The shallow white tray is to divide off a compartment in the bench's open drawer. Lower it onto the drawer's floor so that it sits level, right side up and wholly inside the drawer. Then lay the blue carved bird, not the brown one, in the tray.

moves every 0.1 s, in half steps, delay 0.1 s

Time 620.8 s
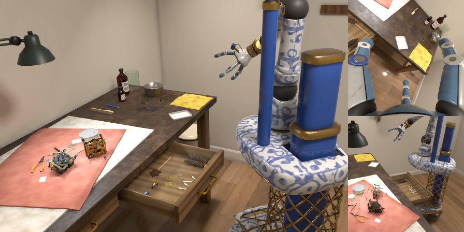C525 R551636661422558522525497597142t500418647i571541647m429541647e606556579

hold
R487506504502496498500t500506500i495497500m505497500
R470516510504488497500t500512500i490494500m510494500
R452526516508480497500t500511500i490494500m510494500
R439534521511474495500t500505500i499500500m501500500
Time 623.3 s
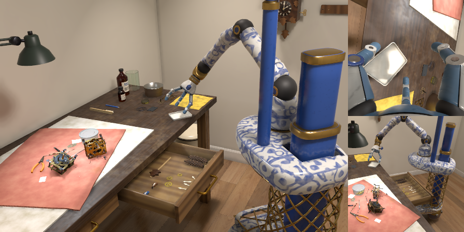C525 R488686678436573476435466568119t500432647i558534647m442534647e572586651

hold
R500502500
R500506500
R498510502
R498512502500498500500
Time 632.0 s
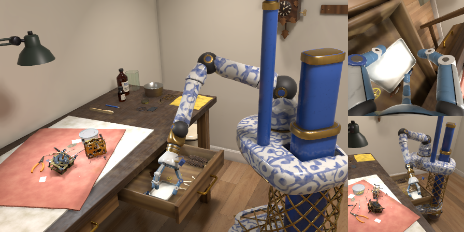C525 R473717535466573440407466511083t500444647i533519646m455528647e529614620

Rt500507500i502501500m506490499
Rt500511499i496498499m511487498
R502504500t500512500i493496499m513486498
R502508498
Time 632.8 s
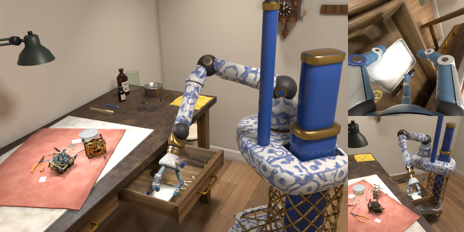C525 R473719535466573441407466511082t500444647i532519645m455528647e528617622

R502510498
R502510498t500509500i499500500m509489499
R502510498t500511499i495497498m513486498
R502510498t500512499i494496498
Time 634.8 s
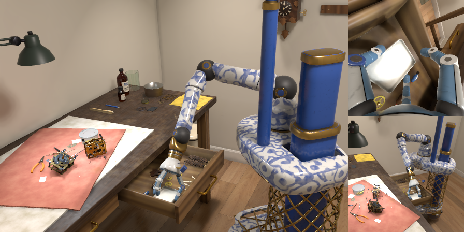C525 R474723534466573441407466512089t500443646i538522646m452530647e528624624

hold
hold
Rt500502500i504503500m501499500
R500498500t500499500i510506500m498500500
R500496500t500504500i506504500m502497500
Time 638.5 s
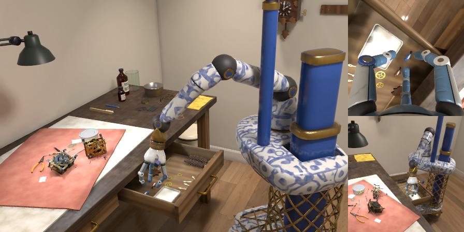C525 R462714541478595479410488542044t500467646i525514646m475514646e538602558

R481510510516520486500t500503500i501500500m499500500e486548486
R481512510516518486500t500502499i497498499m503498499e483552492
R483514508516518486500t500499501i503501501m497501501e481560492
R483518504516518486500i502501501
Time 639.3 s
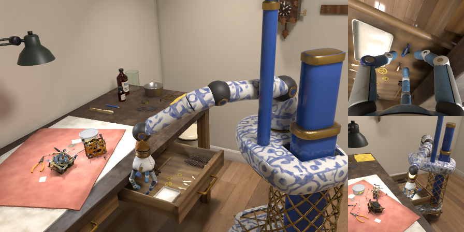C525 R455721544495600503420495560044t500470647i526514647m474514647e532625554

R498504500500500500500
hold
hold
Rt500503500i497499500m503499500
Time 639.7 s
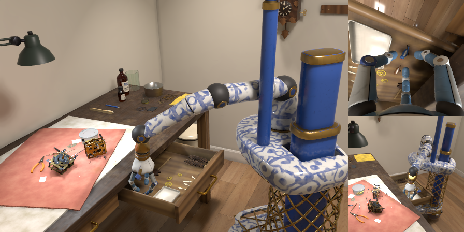C525 R455722544496600503420495560044t500470647i526514647m474515647e531627554

R500502500t500505500i495498500m505498500
R498508498500498500500t500505500
R498510498498496498500t500501500i499499500m501499500
R498510500498496498500t500505498i495497498m505497498
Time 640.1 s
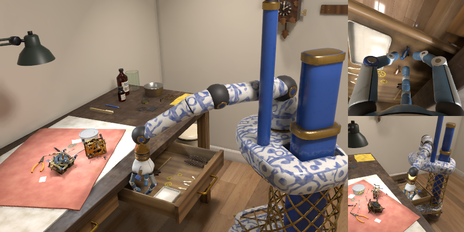C525 R454723544496600503420495560035t500475647i521513647m478513647e531628554

R500510500t500502500i499499500m502499500
R500512498500496500500t500503499i496498499m503498499
R500510498t500505499i494496498m506496498
R500510500t500501500i499499500m501499500
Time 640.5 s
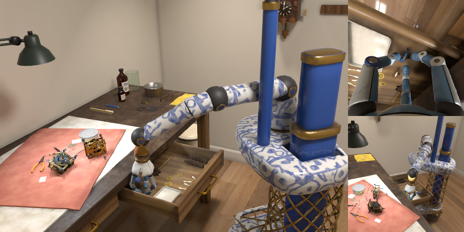C525 R454726544497600502418496558029t500477646i519511646m481511646e530631555

R500510500498498500500t500499501i502501501m498501501
R500512500
R500512500500500500500
R500510500
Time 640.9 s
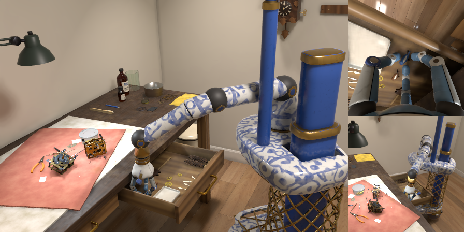C525 R454728544497600501418497557028t500478646i519511646m481511646e530632556

R500510500
R500510500
R500500500
hold
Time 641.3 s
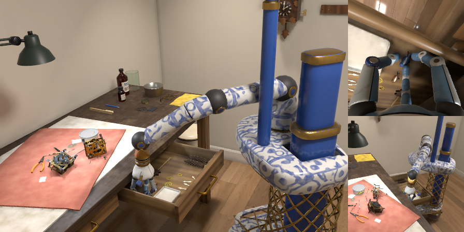C525 R454729543497600501418497557029t500478646i519511646m480511646e530634556

hold
Rt500499500
hold
Rt500498501
hold
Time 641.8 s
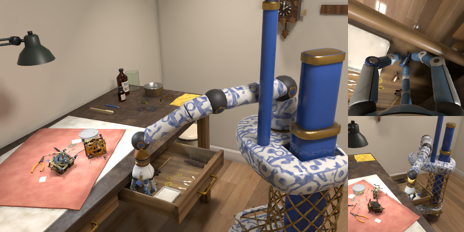C525 R454729543497600501418496557029t500478646i519511646m480511646e530634556

hold
Rt500501500i498499500m502499500
Rt500502499i497498499m503499499
R500500500t500504499i495497498m505498498
Rt500504499m504498498
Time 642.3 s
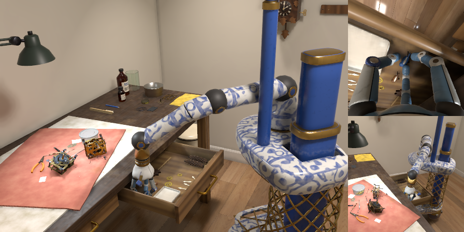C525 R454729543497600501418496557026t500479646i518510646m482511646e530634556

hold
Rt500500501i501501502m498501502
R500502500t500502501i499500502m500500502
Rt500503501m501499502
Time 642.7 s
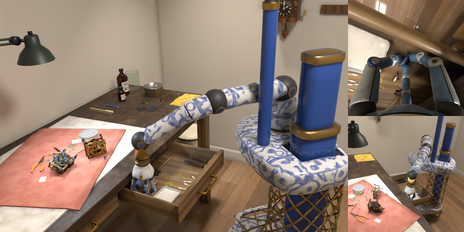C525 R454729543497600501418496557021t500481646i516509646m484510646e530634556

Rt500504500i496498500m503498500
Rt500504500i496497500m504497500
Rt500501500i499499500m501499500
Rt500503498i496497497m505497497
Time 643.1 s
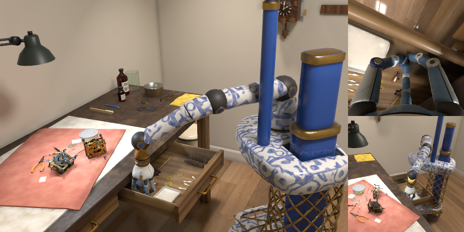C525 R454729543497600501418496557017t500484647i513508647m485509647e529634556

R500502502t500504498
R500496502t500505498i495496497m505496497
R502488502i498497499m503496499
R502482500i499498500
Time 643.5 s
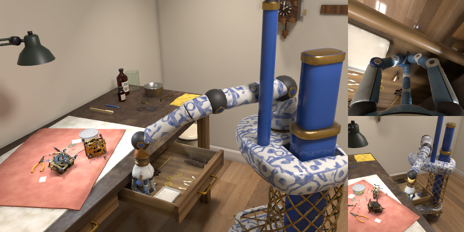C525 R454729544497600501418496557013t500484646i510507645m487509646e529634556

R502478498
R504476497
R504476497m502495498
R504484497
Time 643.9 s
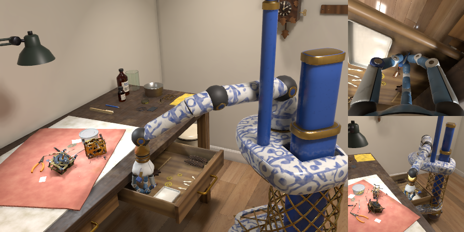C525 R455724543496600501418496557013t500484647i510507646m487509646e530630555

hold
hold
hold
R500500502t500505498i501498500m502495498
Re495496509
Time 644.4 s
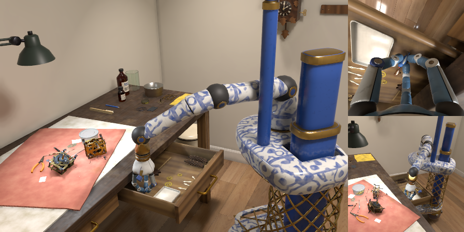C525 R455723543497600502418496557013t500484647i510507645m487508646e531628555

hold
R506496499e499484508
R519494496
R531490494
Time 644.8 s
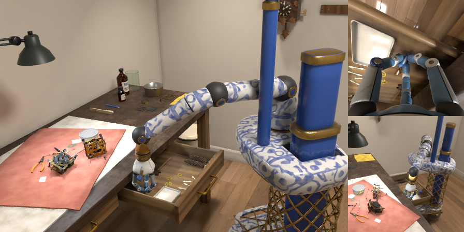C525 R456723543496600501418496557013t500484647i511506646m487508646e530626556

R542488489
R550490488
R556494489e521446491
R556502487e516450504
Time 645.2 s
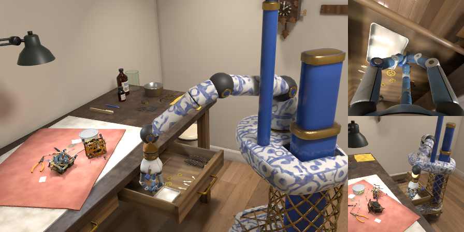C525 R465721541496600501418496557013t500484647i511506646m487508646e535617553

R550508488e509464507
R539518491e503482506
R527524493e500498502
R514526498e496508501
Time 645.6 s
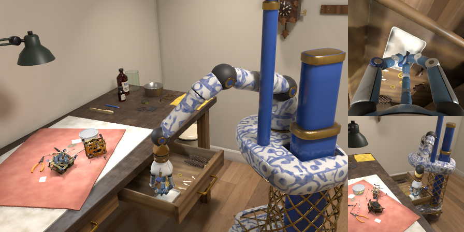C525 R475724538496600502418496557013t500484647i511506646m487508646e537609554

R506522499
R504516500
R502510500
R500504500t500503499i500499500m501498499
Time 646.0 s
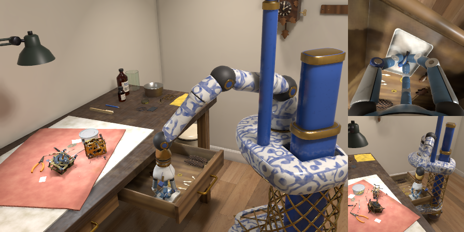C525 R476728538497600502418496557013t500484647i511506646m487508646e536610554

Rt500499500i499500500m500500501
Ri501501500m499500500
Rt500498500i502501500m498501500
Rt500498500i503501500
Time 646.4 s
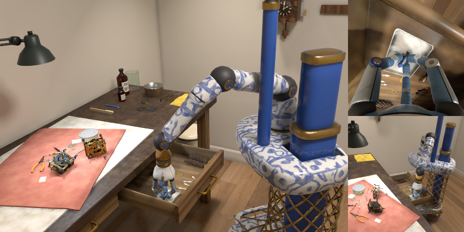C525 R476728538497600502418496557015t500483647i511507646m486509647e536611554

Rt500497500i503501500m497501500
Rt500497500m498501500
Rt500497500
Rt500493500i506503500m496502500
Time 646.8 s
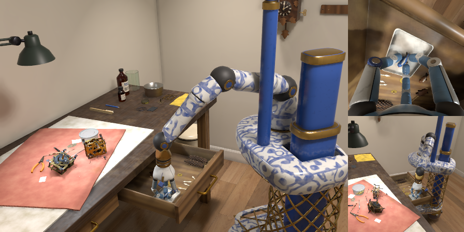C525 R476728538497600502418496557020t500481646i514508646m484510646e536611554

R500498500t500492500m496502500
Ri505503501
Rt500498500i503502501
Rt500502500
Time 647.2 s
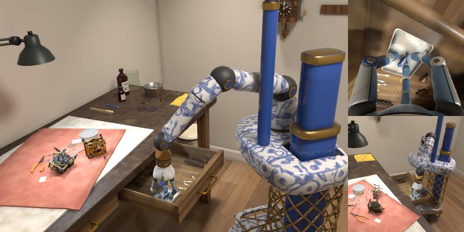C525 R476728538497600502418496557033t500473646i520511646m480512646e536611554

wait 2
Rt500501500
hold
R500490500t500494500i506504500m494503500
R502472500t500488500i511506500m489506500
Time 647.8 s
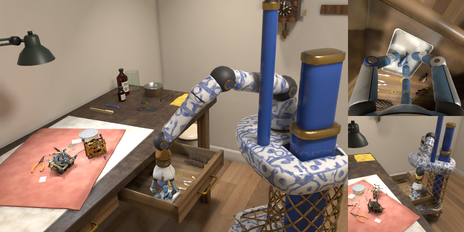C525 R476728538497600502418496557032t500476646i520512647m480512646e536611554

R502450500500500502500t500495500i505503500m495503500
R500434500498500504500t500494500i506504500m494504500
R496424500494500513500
R492420499489500525500t500491500i508505500m492505500
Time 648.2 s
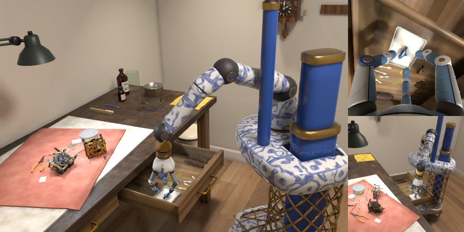C525 R476717538494600500418495557051t500466646i528517647m471517647e539604555

R487420494486500533500t500488500i511506500m489506500
R479424491486500534500t500484500i515508500m486508500
R473428489486500534500t500483500i516509500m484509500
R467432486486500533500t500482500i517509500m483509500
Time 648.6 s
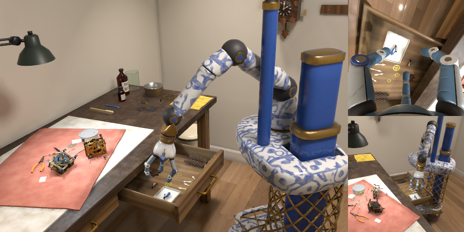C525 R472701536471595490421482558080t500451646i541524647m459524647e547588559

R467442488488500531500t500482500i516509500m483509500
R473454489491500525500t500484501i516509500m484509500
R481470492494500517500t500481500i516509500m484510500
R490486497t500487500i512507499m488507499
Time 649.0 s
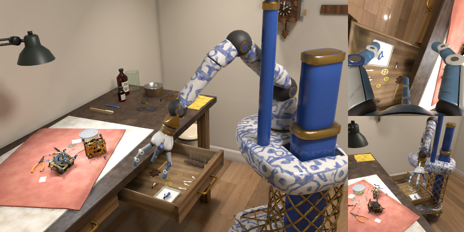C525 R465689533453587483425471560126t500429647i561535647m439535647e552581563

R498496500498500502500
Rt500498500
Ri501501500
hold
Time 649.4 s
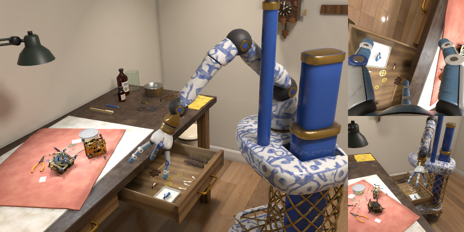C525 R464688533451585482426471560142t500418647i570540646m430540646e552580564

R500500500
hold
hold
hold
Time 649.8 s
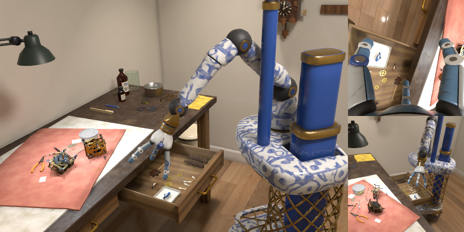C525 R464688533451585482426471560142t500418647i571541647m429541646e552580564

hold
hold
hold
hold
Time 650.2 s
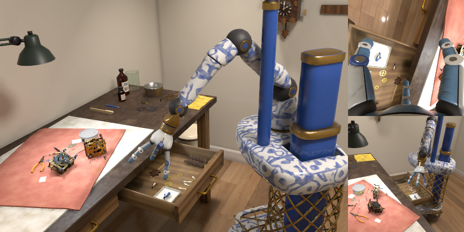C525 R464688533451585482426471560142t500418647i571541647m429541646e552580564

done
